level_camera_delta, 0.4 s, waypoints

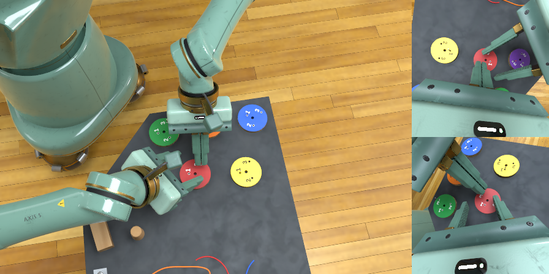R -33 826 254, 52 73 44, 65 -1 -76, 56. L -3 814 273, 3 84 -55, -100 -1 -6, 1. Camera 849, 1 93 36, 100 -1 0

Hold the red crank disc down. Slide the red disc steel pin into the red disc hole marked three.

R500503501501500501499 L501507500500500500499
